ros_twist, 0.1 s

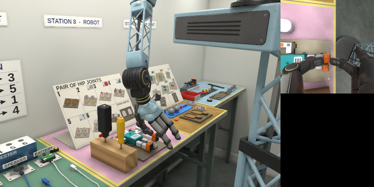R 399 150 73, 4 -35 -94, -92 -37 10, 15, tips 0 -22 158, 30 94 177, 0 17 160, -30 94 176. Camera -384 599 510, 87 -42 -27, -43 -90 1

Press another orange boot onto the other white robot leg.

twist: {linear: {x: -0.013, y: 0.003, z: -0.037}, angular: {x: -0.07, y: -0.07, z: -0.06}}
gripper: {position: 0.001}
thumb: {thumb_x: 0.000, thumb_y: 0.000, thumb_z: 0.000}
index: {index_x: 0.000, index_y: 0.000, index_z: 0.000}
middle: {middle_x: 0.000, middle_y: 0.000, middle_z: 0.000}
ring: {ring_x: 0.000, ring_y: 0.000, ring_z: 0.000}
